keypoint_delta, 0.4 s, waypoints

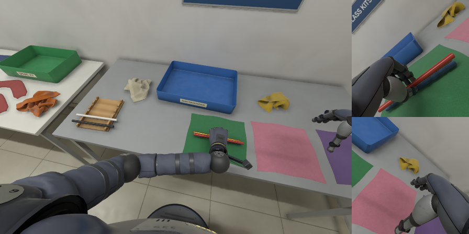R 505 417 254, 0 100 0, 22 0 98, 96, tips 15 -12 123, 21 106 124, 4 106 125, -13 107 122, -28 104 102. L 209 609 341, 11 91 41, -27 42 -86, 8, tips 15 -36 125, 21 -59 125, 4 -58 125, -12 -56 121, -28 -55 110. Base. Head 10 52. Camera 649, 0 79 61, 100 0 0

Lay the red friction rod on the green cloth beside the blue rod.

R500500500 L501513500499497506496504492t499483494i499510496m500504498r500503499l500500500 B500500499 E500500
